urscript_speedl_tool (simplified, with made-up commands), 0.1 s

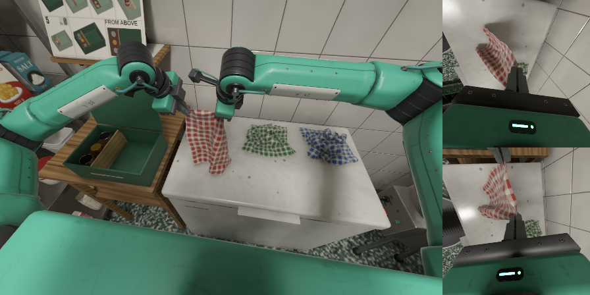R -4 356 425, -18 88 44, 13 -42 90, 2. L -120 355 440, 31 88 36, 15 -42 90, 2. Base. Head 9 52. Camera 653, 0 79 62, 100 0 0

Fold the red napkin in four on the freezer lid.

right: speedl(in_tool([-0.004, 0.132, 0.020, -0.10, -0.03, -0.04]), a=5)
right: rq_move(247)
left: speedl(in_tool([0.007, 0.131, 0.020, -0.13, 0.04, 0.02]), a=5)
left: rq_move(247)
set_base([0.000, 0.000, 0.00])
set_head([0.00, 0.00])
